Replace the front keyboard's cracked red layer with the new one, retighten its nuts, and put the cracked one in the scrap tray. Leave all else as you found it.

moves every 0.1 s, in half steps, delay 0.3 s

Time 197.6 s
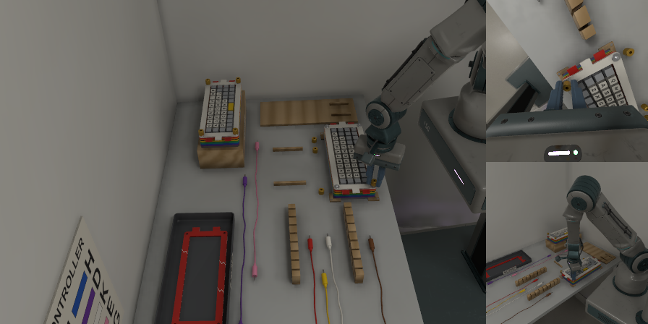C543 R567735469500600499421500561014e605601443

R502504500500564500500
R502504500500524500500
hold
hold
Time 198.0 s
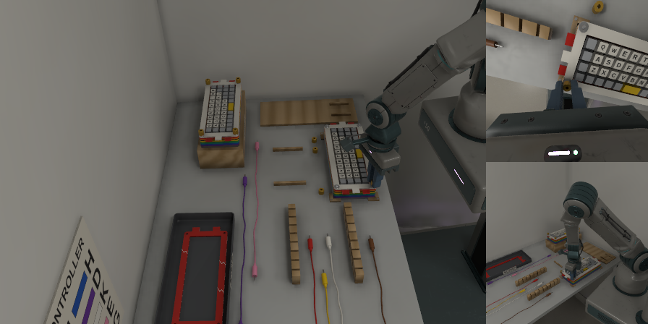C543 R567735470500600500481500598014e607604438

R502504500500496500512
R502504500500484500500
R500502500500448500500
R500500500502414500500e493488519
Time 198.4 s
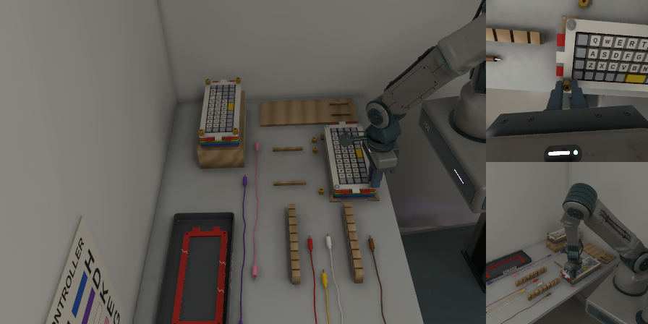C543 R568735470500600500484500599025e607604438

R500500500502398498500
R500500500500394498500
R498498500500392498500e485482532
R500500502500394498500
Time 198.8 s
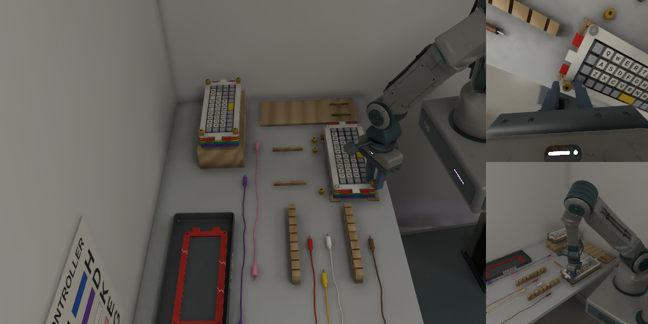C543 R568736470500600500436500577026e605602441

R500500500500394500500
R500500500500394500500e487486532
R500500502500394498500
R500500500502394498500
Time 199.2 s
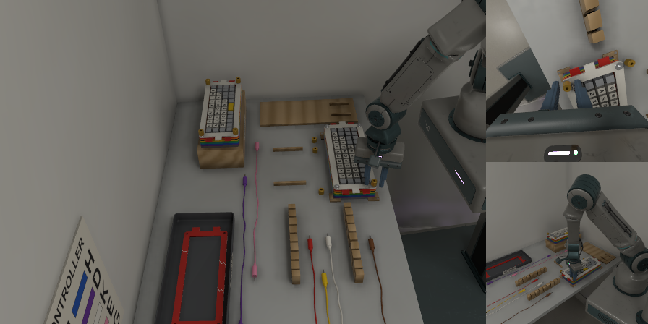C543 R567736469500600500400500508026e602598449

R500500500500394500500
R500500502500394498500
R500500502500394498500
R500500498500394498500
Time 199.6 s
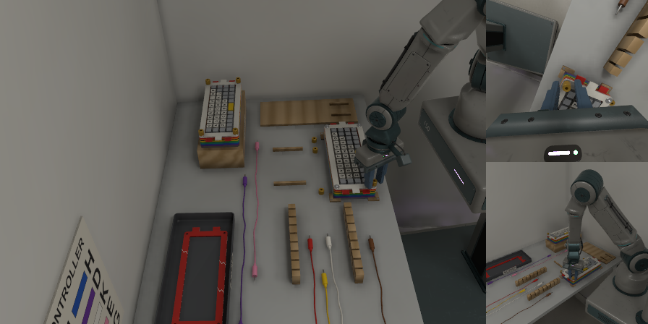C543 R567735469500600500424500435026e599595456

R500500500500396500500
R500500500500396500500
R500500500500394498500e490496525
R500500500500394498500
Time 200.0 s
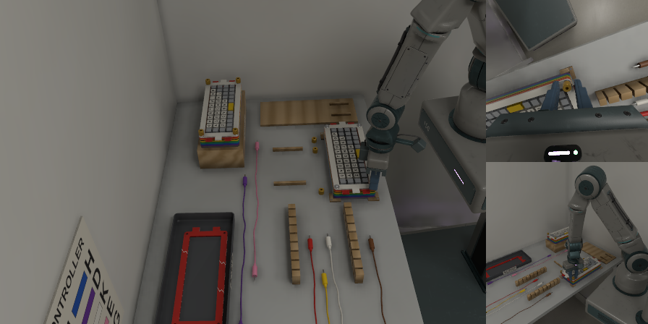C543 R567735470500600500492500400026e595593465

R500500500500394500500
R500500502500396500500
R500500500500396500500
R500500500500396498500
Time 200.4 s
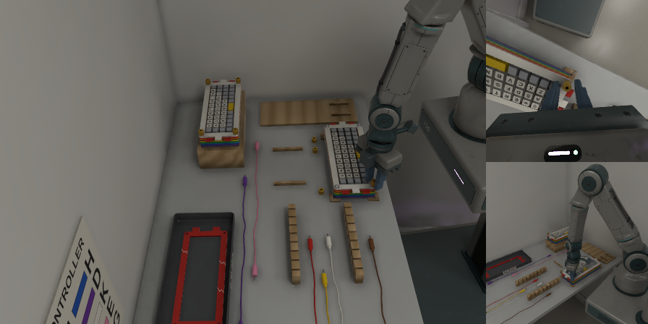C543 R567735470500600500565500424026e593592471

R500500500500394498500
R500500500500394500500
R500500500500396500500
R500500500500396500500
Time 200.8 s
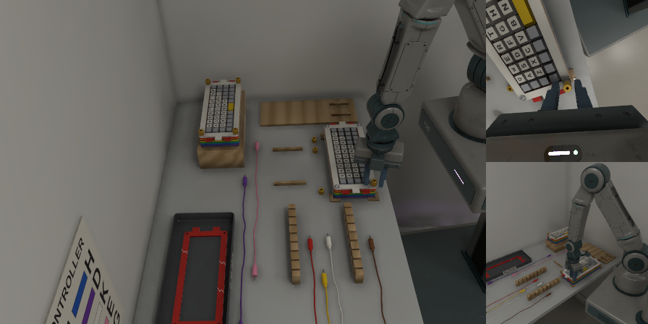C543 R567735470500600500600500493026e590592476

R500500500500394500500e494500515
R500500500500394500500
R500500500500396500500
R500500502500396500500
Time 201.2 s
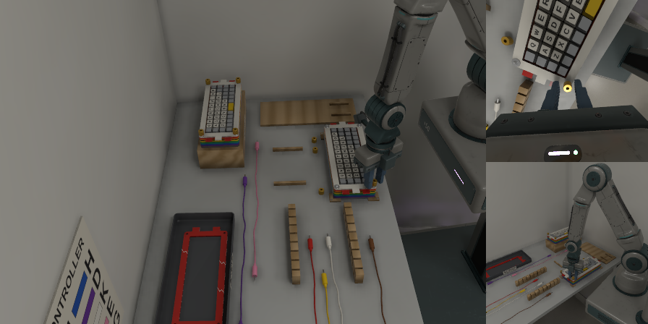C543 R567735470500600500576500565026e589592481

R502500500500396498500
R502500500500394498500
R500500500500394500500
R500500500498402500500e492502523
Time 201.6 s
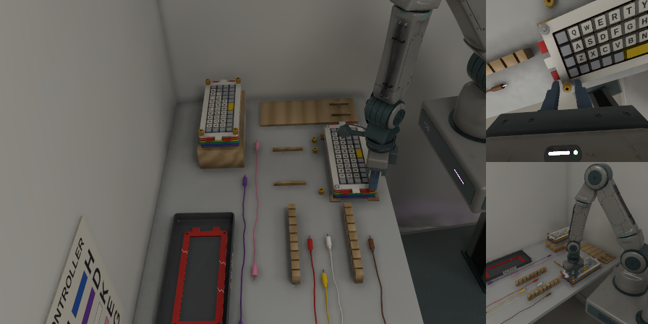C543 R567735470500600500507500600026e587592485

R500500500500440500500
R500500502500478500500
R500498500
hold
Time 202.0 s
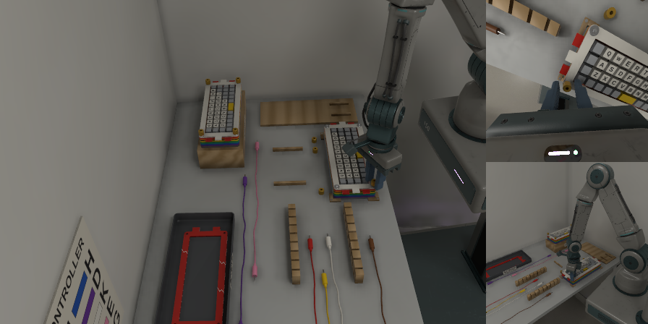C543 R567735470500600500445500584026e585593490

hold
R500500500500502500474
hold
R500500500500500500500
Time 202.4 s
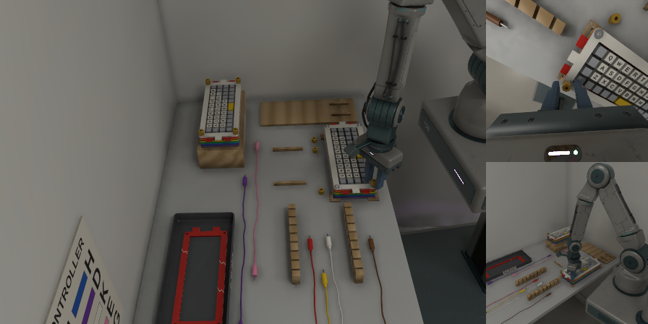C543 R567735470500600500444500583026e585593490

hold
R500500500500504500500
R500500500500524500500
R500500500500548500500
R500500500500576500500
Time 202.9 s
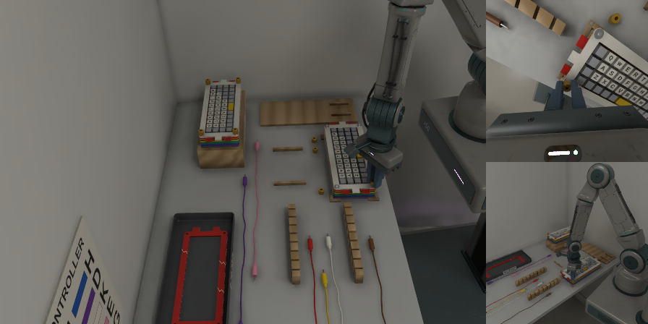C543 R567735470500600500444500583013e585593490

R500500500500598500500
R500500500500608500500
R500500500502610500500
R500500500502610500500
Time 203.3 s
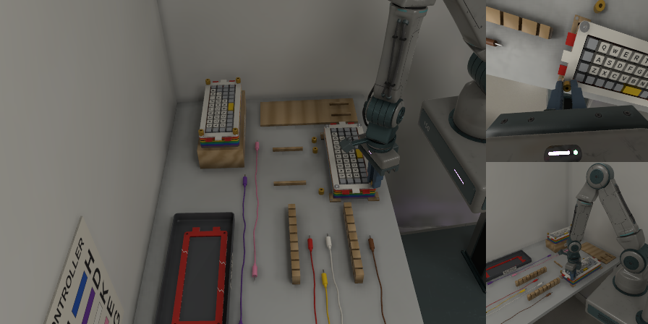C543 R567735470500600500484500599013e587592487

R500500500500608502500
R498500500500608502500
R498502500500608500500
R498502500500610500500
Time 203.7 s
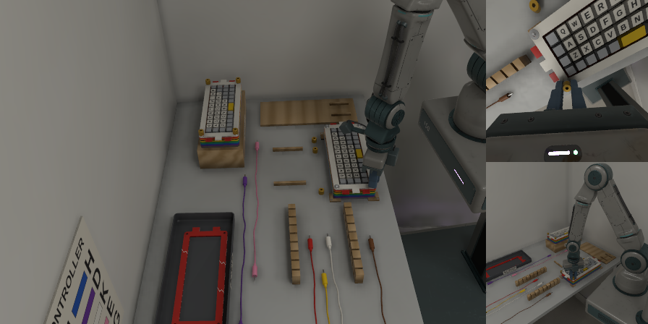C543 R567735470500600500561500579013e589592482

R498502500502610500500
R498502500502610500500
R498502500500608502500e511502469
R498502500500608502500
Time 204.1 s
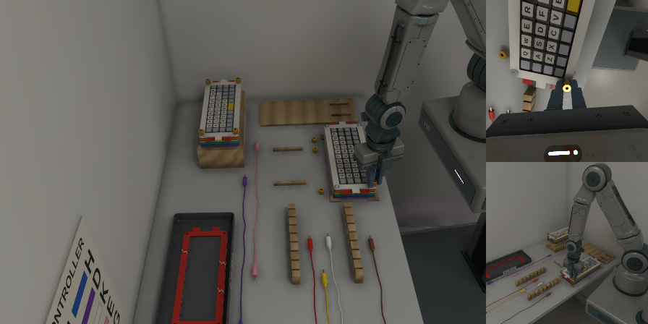C543 R567735470500600500600500510013e590592477

R498502500500610502500
R498502502500610502500
R498502502502608502500
R498502502502608502500
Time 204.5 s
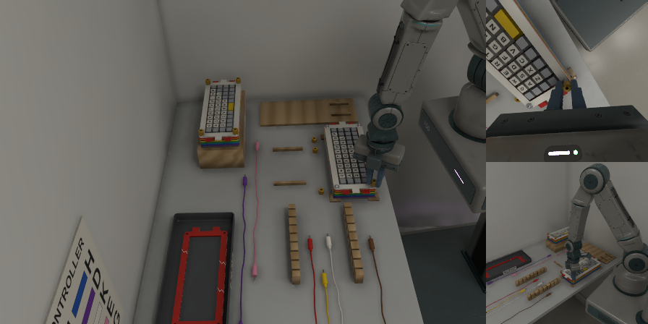C543 R567735470500600500576499434013e593592471

R498502502500610502500
R498500502500610502500
R498500502500610502500
R498500502502608502500e517512454
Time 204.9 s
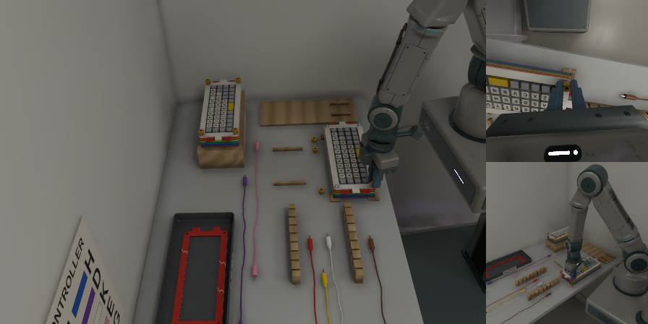C543 R567735470500600500504500400013e595593464

R498500502502608502500
R498500502500610502500
R498500502500610502500
R498500502500610502500e518518458
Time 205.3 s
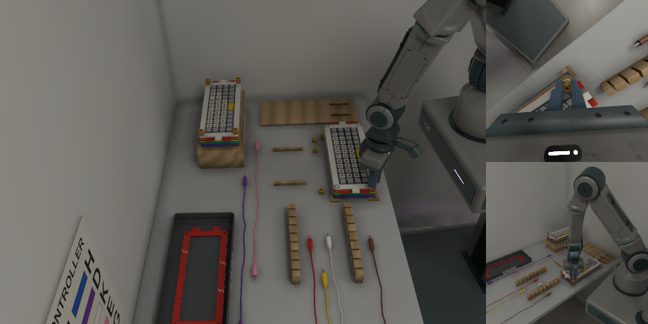C543 R567735469500600500438500422013e598595458

R498500502500610502500
R498500502500608502500
R500500502500608502500
R500500502500610502500e518520464
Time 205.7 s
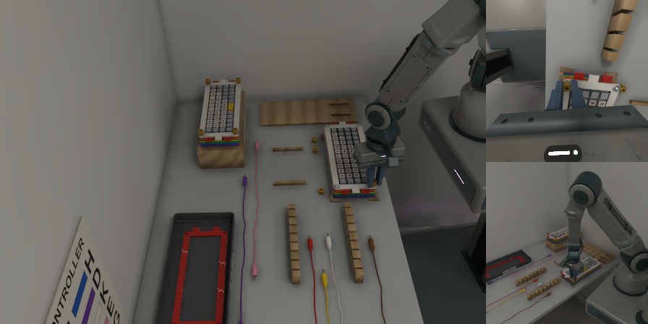C543 R567736469501600499400501502013e602599448

R500500500500610502500
R500500500502610502500
R500500500500602502500
R500500500500564502500
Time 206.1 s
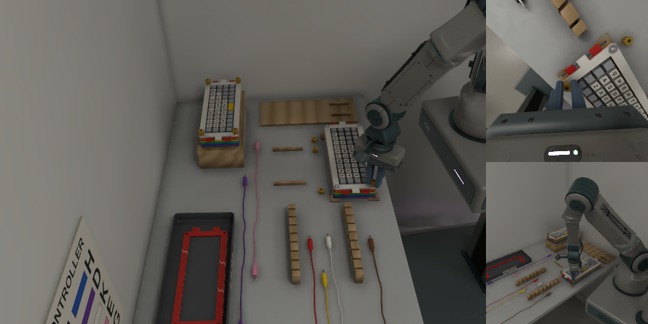C543 R567736470501600499433501574013e605603440

R500500500500524500500
hold
hold
R500500500500494500513
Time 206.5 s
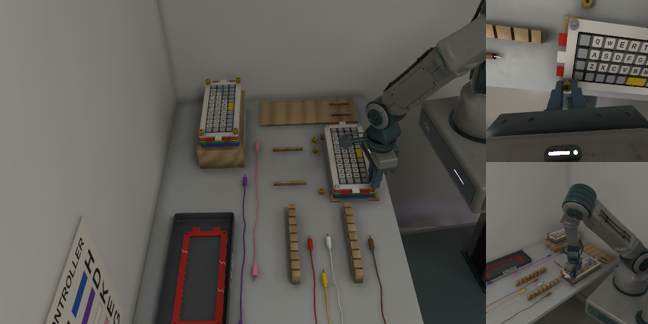C543 R567736470500600500486500599013e606605437

R500500500502482500500
R500500500502448500500e497494508
R500500500500412498500
R500500502500396498500
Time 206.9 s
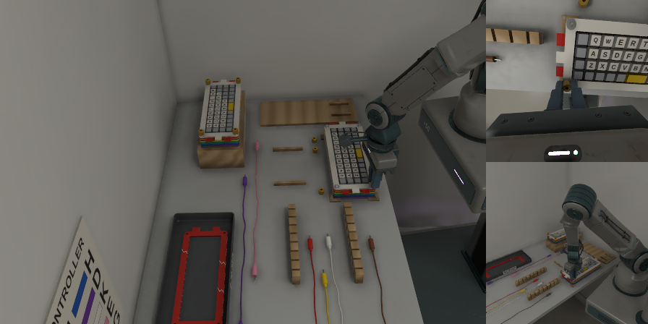C543 R567736470500600500483500599026e607605438

R500500502500394500500e488484528
R502500500500394500500
R500500500502394498500
R498500502502394498500
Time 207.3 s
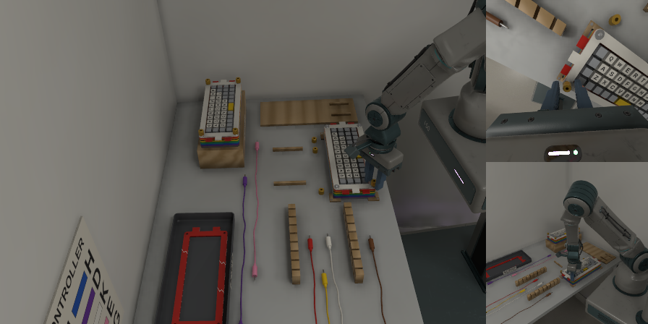C543 R567736470500600500428500570026e604602443

R500500500500394498500
R502500500500394498500
R500500502500394498500e487486534
R500500502500396498500
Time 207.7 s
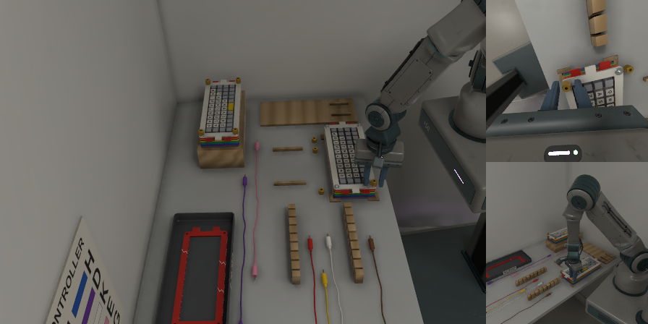C543 R567736470500600500400500508026e602599448

R500500500500396500500
R500498500500394500500
R500498500500394498500e487490530
R500500500500394498500
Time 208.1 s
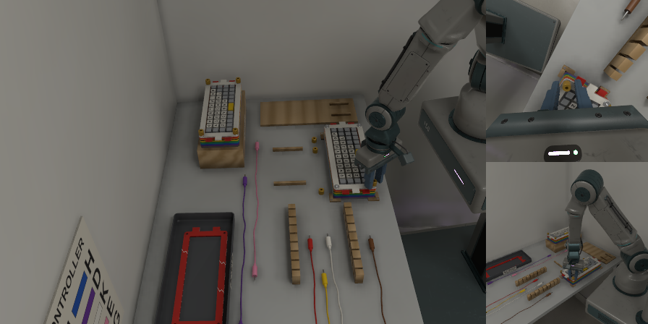C543 R567736470500600500430500428026e598595458

R500500500500394498500
R500500502500394498500
R500500500500396500500
R500500500500396500500
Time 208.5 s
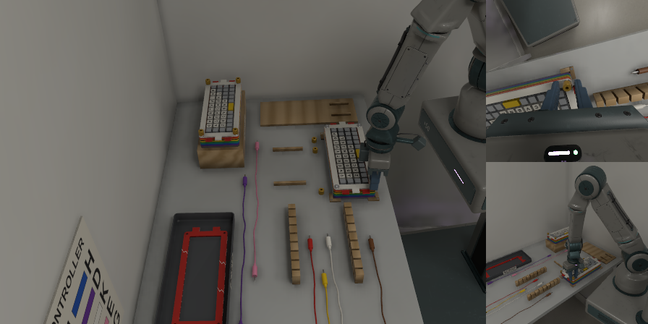C543 R567735470500600500502500400026e595593465

R500500500500394500500
R500500500500394498500
R500500500500396498500
R500500500500396500500e494500515
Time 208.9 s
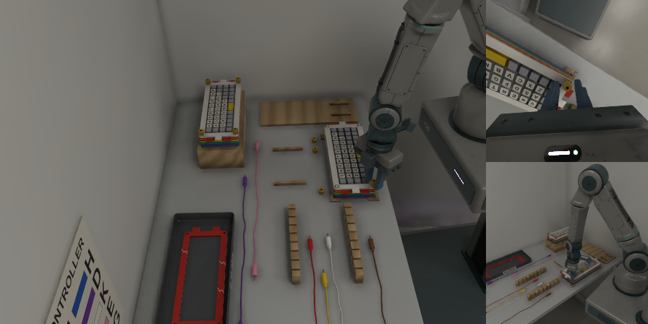C543 R567735470500600500572500431026e592592472

R500500500500396500500
R502500500500394500500
R500500500500394500500
R500500500500394500500
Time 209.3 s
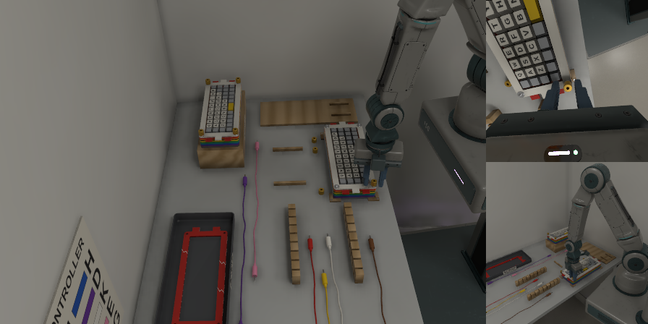C543 R567735470500600500600500502026e590592476

R500500500500396500500
R500500500500396498500
R500500500500396498500
R500500500500394500500
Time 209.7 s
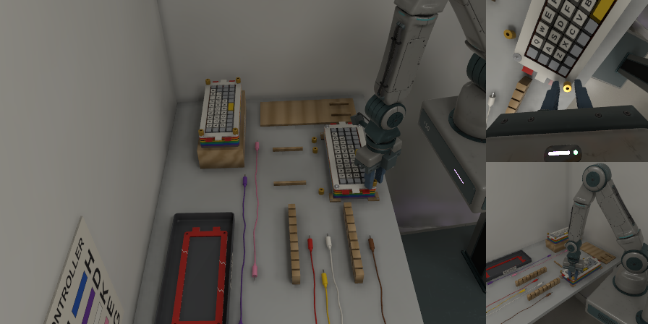C543 R567735470500600500575500566026e589592480

R502500500500394500500
R502500500500396500500e493502521
R500500500500402500500
R500500500500438500500
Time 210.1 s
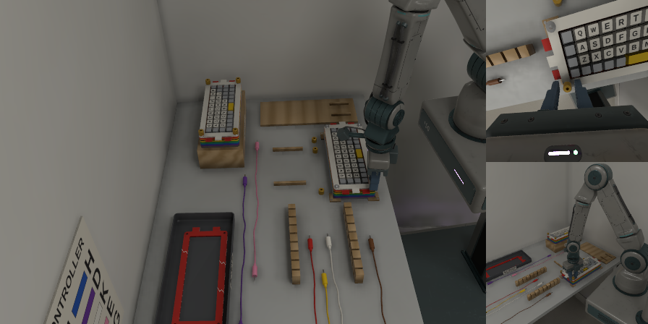C543 R567735470500600500497500600026e586592486

hold
hold
hold
R500500500500500500474
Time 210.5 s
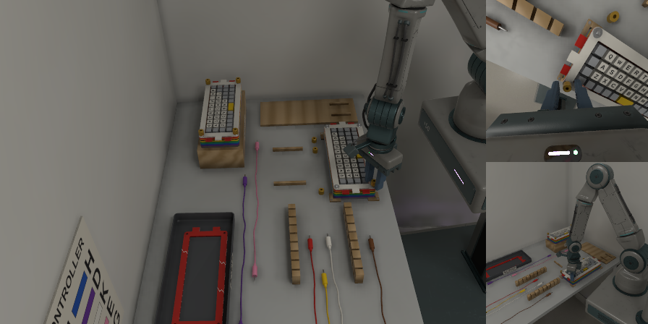C543 R567735470500600500445500583026e585593489

hold
hold
hold
R500500500500512500500
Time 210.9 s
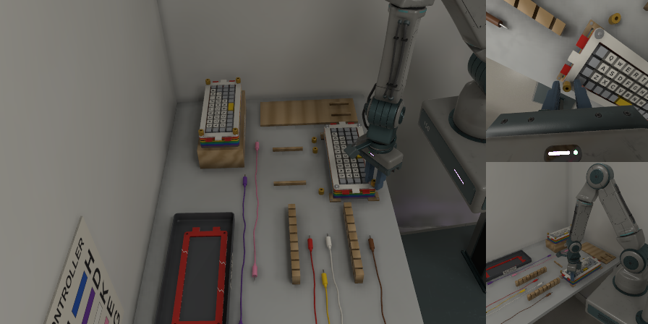C543 R567735470500600500444500583014e585593489

R500500500500536500500
R500500500500564500500
R500500500500588500500
R500500500500604500500
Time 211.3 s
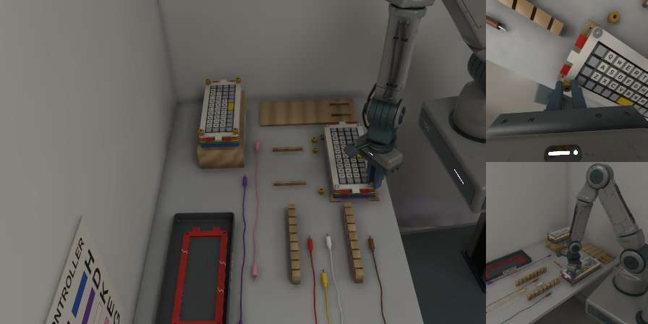C543 R567735470500600500454500589014e585593489

R500500500500610500500
R500500500500610502500
R500500500500608502500
R500500500500608500500
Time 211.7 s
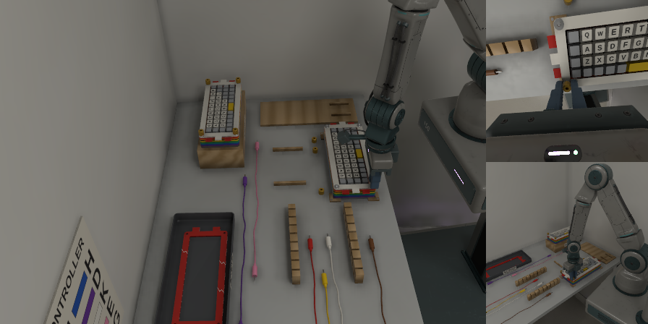C543 R567735470500600500514500599014e587592485

R498500500500610500500
R498500500500610502500
R498500500500608502500
R498500502500608502500e513500470
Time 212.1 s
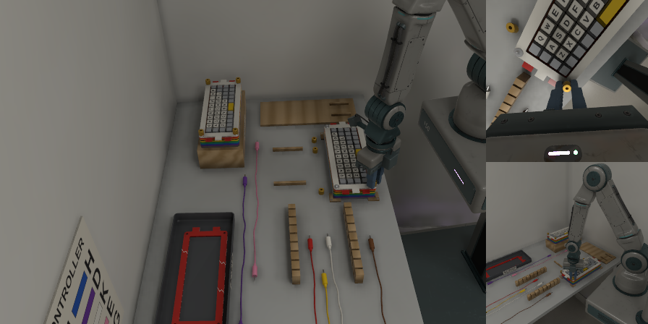C543 R567735470500600500582500557014e588592481

R498500502500610502500
R498500502500610502500
R498500502500608502500
R498500502502608502500
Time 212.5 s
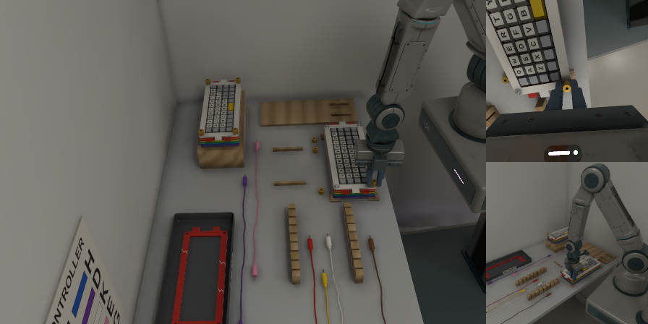C543 R567736470500600500595500470014e591592474

R498500502502610502500
R498500502500610502500
R498500502500610502500
R498500502500608502500
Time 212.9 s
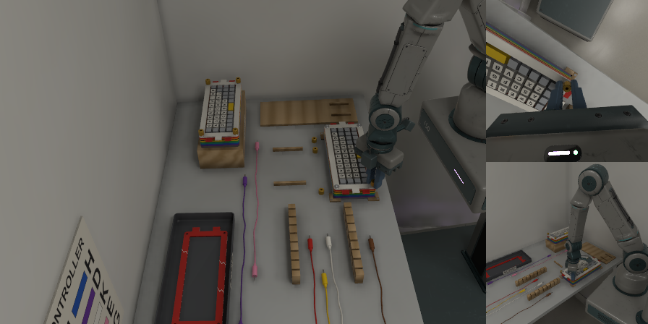C543 R567736470500600500552500415014e593593470

R498500502500608502500
R498500502500610502500
R498500502502610502500e519512454
R498500502502610502500
